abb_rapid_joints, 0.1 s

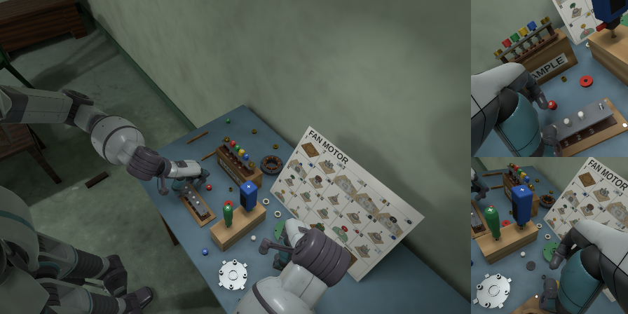R joints 22 43 1 109 69 -98 -12, 534 -360 201, -30 7 -95, 77 61 -20, 8, tips 24 38 133, 26 78 136, 9 54 92. L joints 40 37 -71 128 6 -92 80, 463 32 68, 1 -3 -100, -100 -9 0, 19, tips 24 -31 133, 25 -86 136, 9 -55 92. Torso joints 563. Base. Camera 286 -554 999, 32 53 -79, 84 -55 -2
T_ROB_R: MoveAbsJ [22.3,42.6,0.5,109.2,69.0,-97.6,-11.6], vmax, fine, tool0;
T_ROB_R: g_MoveTo 7.6;
T_ROB_R: Set_thumb [24.0,38.2,133.0];
T_ROB_R: Set_index [26.2,78.5,135.6];
T_ROB_R: Set_middle [8.9,54.0,92.2];
T_ROB_L: MoveAbsJ [39.9,37.5,-70.6,127.9,6.1,-91.9,79.8], vmax, fine, tool0;
T_ROB_L: g_MoveTo 18.7;
T_ROB_L: Set_thumb [24.1,-31.0,133.0];
T_ROB_L: Set_index [25.2,-85.6,135.7];
T_ROB_L: Set_middle [8.9,-54.7,92.4];
Set_torso [563.1];
Set_base [0.0,0.0,0.0];

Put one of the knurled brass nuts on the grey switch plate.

T_ROB_R: MoveAbsJ [22.2,42.6,0.4,109.2,69.0,-97.6,-11.6], vmax, fine, tool0;
T_ROB_R: Set_thumb [24.0,37.6,133.0];
T_ROB_R: Set_index [26.6,78.4,135.6];
T_ROB_R: Set_middle [8.9,54.2,91.7];
T_ROB_L: MoveAbsJ [41.7,42.1,-68.2,128.4,10.6,-89.0,78.1], vmax, fine, tool0;
T_ROB_L: g_MoveTo 18.3;
T_ROB_L: Set_thumb [24.2,-31.2,132.9];
T_ROB_L: Set_index [25.0,-85.5,135.7];
T_ROB_L: Set_middle [8.9,-54.7,92.6];
Set_base [0.0,-0.1,0.0];
